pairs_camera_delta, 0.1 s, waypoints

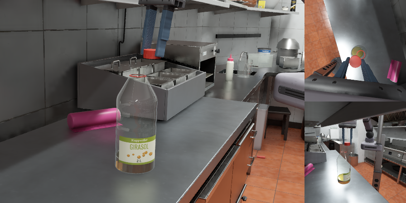R 1 -132 980, -17 98 11, -66 -19 72, 45. Camera 414, 4 -97 -22

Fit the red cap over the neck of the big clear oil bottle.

position x=-20 y=+7 z=-14 rotation rx=-0.4 ry=-0.3 rz=+0.2 grip=-10
